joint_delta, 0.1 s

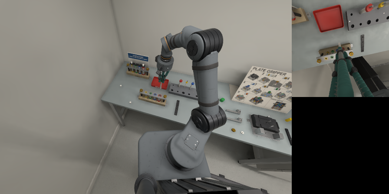R joints 43 -62 33 93 -17 62 -8, 550 21 199, 1 0 -100, 17 -98 0, 17. Torso joints 854. Camera 9 166 824, 54 -2 -84, -5 -100 0

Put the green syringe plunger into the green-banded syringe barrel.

R475464463527503515551493
